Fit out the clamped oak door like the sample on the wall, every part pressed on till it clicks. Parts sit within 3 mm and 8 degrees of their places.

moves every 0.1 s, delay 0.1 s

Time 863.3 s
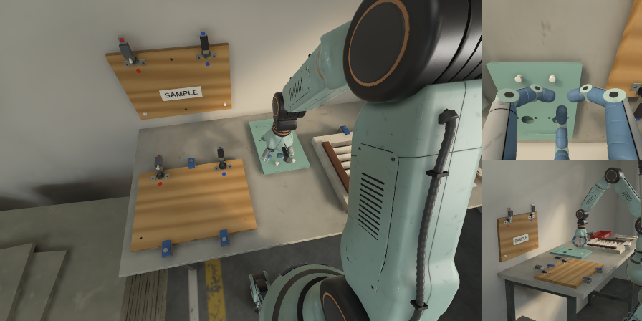C556 R534655355498600504405497532022t500481632i516509633m484509633e544525298

R503512499
hold
hold
R500500499
R500501499
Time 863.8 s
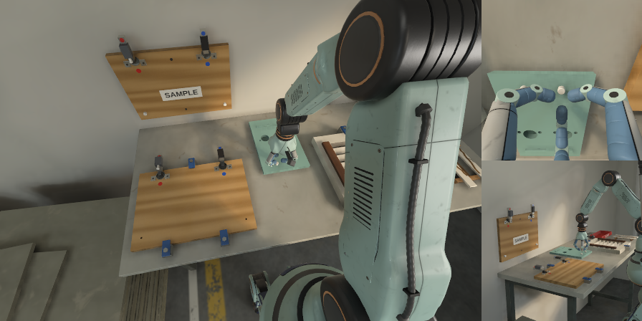C556 R537660354500600500405500532022t500481632i517509633m484509633e544529302

R500504500
R500507501
R500510501
R500511500
R500511500
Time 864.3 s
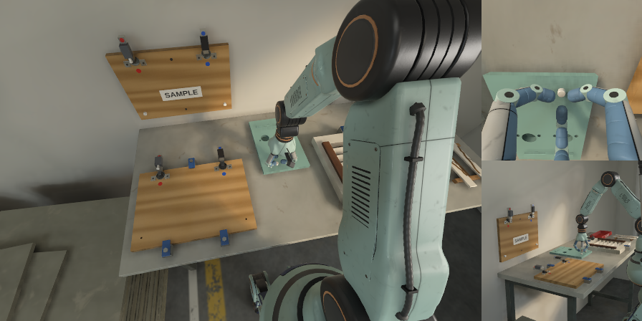C556 R537663354500600500405500532022t500481632i517509633m484509633e544530304

R500510500t500501500i499500500m501499500
R500508500t500503499i496498498m503498498
R500505500t500501500i499500500m501500500
Rt500502499i497499498m503498498
Rt500499501i501500501m499500501
